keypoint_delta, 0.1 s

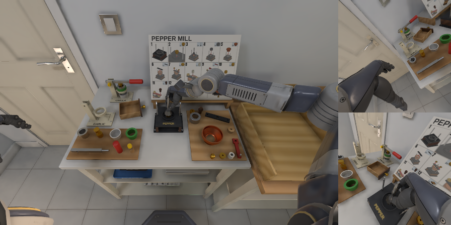R -1 460 437, -35 92 -17, -49 -2 87, 0, tips 16 37 125, 16 57 125, 7 46 63, -10 43 56, -22 42 51. L -477 384 218, 0 100 0, 0 0 -100, 96, tips 15 12 123, 21 -106 124, 4 -106 125, -13 -107 122, -28 -104 102. Base. Head 0 49. Camera 580, 0 75 66, 100 0 0

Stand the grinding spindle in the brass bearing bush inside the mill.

R500506500503499496498499504t500509497i501492497m500499501r500499500l500500500 L500500500500500500500500500 E501500
